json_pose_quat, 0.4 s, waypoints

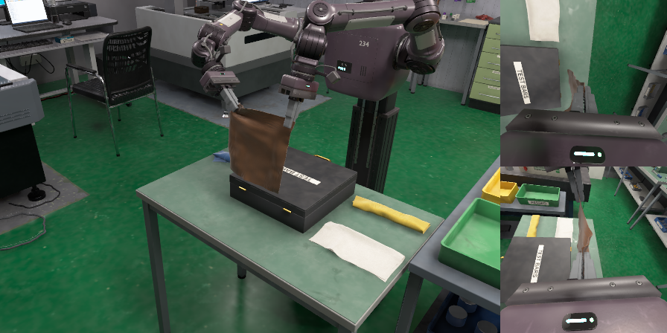R 667 -80 351, 13 80 -59, 98 -1 20, 2. L 667 118 358, 32 -2 -95, 95 -1 32, 2. Base. Camera 1509 734 797, -65 -58 -48, -67 74 1
{"right": {"position": [0.667, -0.080, 0.351], "rotation": [0.249, -0.601, -0.657, -0.380], "gripper": 0.002}, "left": {"position": [0.667, 0.118, 0.358], "rotation": [0.122, 0.701, 0.695, 0.108], "gripper": 0.002}, "base": [0.000, 0.000, 0.000]}

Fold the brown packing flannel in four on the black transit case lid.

{"right": {"position": [0.690, -0.082, 0.349], "rotation": [0.280, -0.589, -0.646, -0.397], "gripper": 0.000}, "left": {"position": [0.688, 0.119, 0.356], "rotation": [0.124, 0.699, 0.694, 0.122], "gripper": 0.000}}
